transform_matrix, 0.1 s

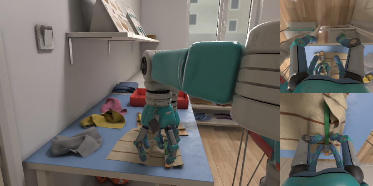R 415 50 38, 0 1 -100, -76 65 1, 29, tips 0 -21 123, 21 0 123, 0 21 123, -21 0 123. L 432 228 112, 0 0 -100, 71 70 0, 69, tips 0 42 123, 41 0 123, 0 -41 123, -41 0 123. Base. Camera 398 663 371, 17 -95 -24, -98 -18 0
right matrix: -0.652 -0.759 -0.001 0.415 -0.759 0.652 0.007 0.050 -0.005 0.005 -1.000 0.038; gripper: 0.029; thumb: 0.000 -0.021 0.123; index: 0.021 0.000 0.123; middle: 0.000 0.021 0.123; ring: -0.021 0.000 0.123
left matrix: -0.704 0.710 -0.003 0.432 0.710 0.704 0.003 0.228 0.005 0.000 -1.000 0.112; gripper: 0.069; thumb: 0.000 0.042 0.123; index: 0.041 0.000 0.123; middle: 0.000 -0.041 0.123; ring: -0.041 0.000 0.123
base: 0.000 0.000 0.000

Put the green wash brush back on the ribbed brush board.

right matrix: -0.651 -0.759 -0.001 0.416 -0.759 0.651 0.009 0.049 -0.007 0.006 -1.000 0.036; thumb: 0.000 -0.020 0.123
left matrix: -0.704 0.710 -0.003 0.432 0.710 0.704 0.003 0.228 0.004 0.000 -1.000 0.112; gripper: 0.070; index: 0.042 0.000 0.123; middle: 0.000 -0.042 0.123; ring: -0.042 0.000 0.123
